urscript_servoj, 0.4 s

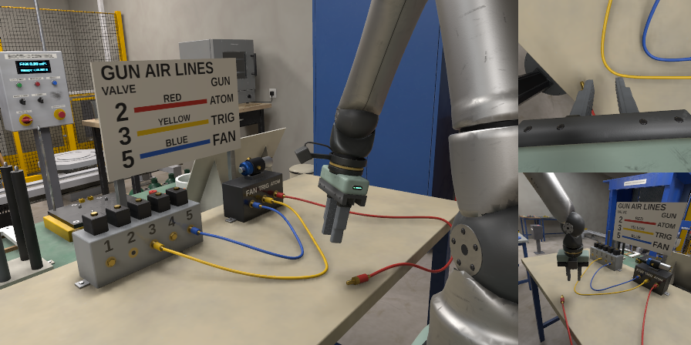R joints 41 16 5 130 18 36 -107, 362 -186 91, 12 17 -98, 83 -56 0, 30. Torso joints 530. Camera -15 423 411, 65 -71 -26, -74 -67 -4
servoj([0.7220, 0.2727, 0.0822, 2.2748, 0.3185, 0.6268, -1.8753])
rq_move(186)
set_torso([0.530])

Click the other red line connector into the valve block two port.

servoj([0.8241, 0.2777, 0.0340, 2.3672, 0.3354, 0.5939, -2.2163])
